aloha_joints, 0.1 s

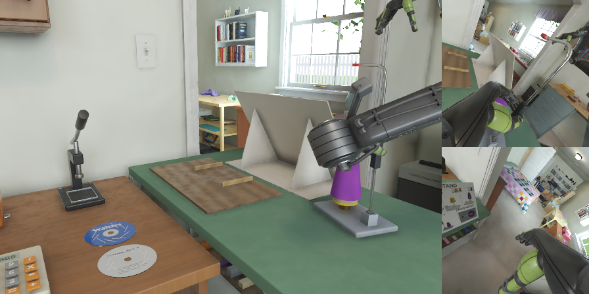R joints 98 29 -51 101 67 -115 57, 484 -128 469, 0 0 -100, 100 0 0, 96, tips 15 -12 123, 21 106 124, 4 106 125, -13 107 122, -28 104 102. L joints 27 79 -52 52 164 -100 -44, 314 470 185, -42 -84 -36, -89 46 -3, 11, tips 15 -32 124, 24 -58 125, 7 -58 125, -10 -43 56, -22 -42 51. Torso joints 467. Base. Camera 78 1179 361, 67 -70 -24, -72 -69 -1
[0.475, 1.372, -0.902, 0.915, 2.865, -1.751, -0.777, 0.12, 0.015, -0.032, 0.124, 0.024, -0.058, 0.125, 0.007, -0.058, 0.125, -0.010, -0.043, 0.056, -0.022, -0.042, 0.051, 1.702, 0.512, -0.897, 1.758, 1.167, -2.013, 1.001, 1.00, 0.015, -0.012, 0.123, 0.021, 0.106, 0.124, 0.004, 0.106, 0.125, -0.013, 0.107, 0.122, -0.028, 0.104, 0.102, 0.467, 0.000, 0.000, 0.000]

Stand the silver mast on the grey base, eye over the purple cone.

[0.474, 1.371, -0.902, 0.914, 2.864, -1.751, -0.779, 0.00, 0.017, -0.042, 0.121, 0.023, -0.053, 0.125, 0.006, -0.053, 0.124, -0.011, -0.042, 0.056, -0.022, -0.042, 0.051, 1.702, 0.511, -0.898, 1.757, 1.167, -2.013, 1.002, 1.00, 0.015, -0.012, 0.123, 0.021, 0.106, 0.124, 0.004, 0.106, 0.125, -0.013, 0.107, 0.122, -0.028, 0.104, 0.102, 0.467, 0.000, 0.000, 0.000]
